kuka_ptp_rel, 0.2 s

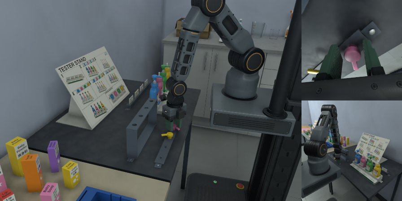R joints -31 37 131 0 12 71, 332 166 27, 0 0 -100, -64 -77 0, 38. Torso joints 545. Base. Camera 229 1121 609, 19 -88 -44, -97 -22 2

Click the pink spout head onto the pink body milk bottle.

PTP_REL {A1 -0.05, A2 -0.02, A3 0.14, A4 -0.40, A5 -0.36, A6 0.45}
GRIP(17.0)
